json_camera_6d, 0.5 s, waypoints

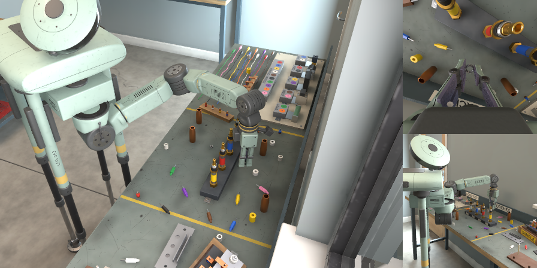R 154 91 1280, 0 77 64, -7 -64 77, 17. Base. Camera 1854, 0 -77 -64
{"arm": {"position": [0.154, 0.091, 1.280], "rotation": [-0.998, 0.043, -0.049, -0.065, -0.640, 0.766], "gripper": 0.017}, "base": [0.000, 0.000, 0.000]}

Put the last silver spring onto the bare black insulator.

{"arm": {"position": [0.111, -0.064, 1.314], "rotation": [-0.998, 0.042, -0.052, -0.066, -0.641, 0.765], "gripper": 0.011}, "base": [0.000, 0.000, 0.000]}
